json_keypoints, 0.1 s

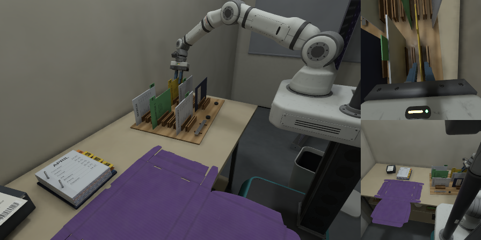R 744 -72 130, -4 42 -91, 99 12 1, 17. Base. Camera 125 904 535, 46 -73 -51, -86 -51 -3
{"arm": {"points": [749.6, -121.7, 239.1, 725.9, -73.8, 130.0, 763.1, -69.4, 130.3]}, "base": [0.0, 0.0, 0.000]}

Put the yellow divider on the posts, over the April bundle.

{"arm": {"points": [749.0, -121.4, 239.6, 733.8, -72.6, 130.6, 754.1, -70.2, 130.7]}, "base": [0.1, 0.0, 0.000]}
